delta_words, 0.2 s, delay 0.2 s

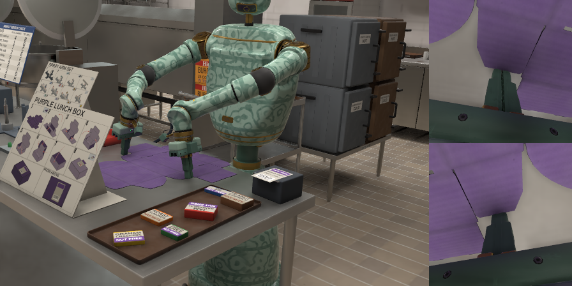R -325 584 1839, -17 97 15, -68 0 -73, 0. L -64 580 1599, 16 98 -15, 68 0 74, 1. Base. Camera 1498, 1 28 96, 100 -4 0

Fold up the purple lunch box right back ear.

R right 7 down 4 near 4 tipnear 1 tipright 1 L left 4 up 9 away 4 tipaway 3 tipleft 4 open 4 B500500500
